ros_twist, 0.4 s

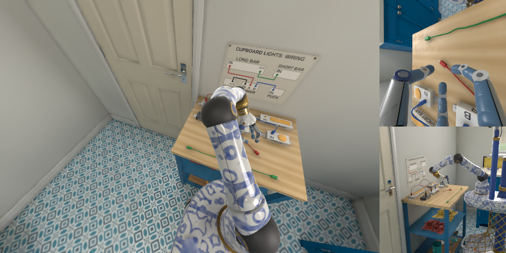R 453 3 84, -39 -57 -72, 43 58 -69, 40, tips 0 -28 146, 24 14 147, -24 14 147. Base. Camera 9 179 661, 55 22 -80, 37 -93 0

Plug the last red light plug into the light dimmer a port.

twist: {linear: {x: -0.004, y: -0.045, z: -0.053}, angular: {x: -0.03, y: 0.09, z: 0.03}}
gripper: {position: 0.040}
thumb: {thumb_x: 0.000, thumb_y: 0.000, thumb_z: 0.000}
index: {index_x: 0.000, index_y: 0.000, index_z: 0.000}
middle: {middle_x: 0.000, middle_y: 0.000, middle_z: 0.000}
cmd_vel: {linear: {x: 0.000, y: 0.000}, angular: {z: 0.000}}
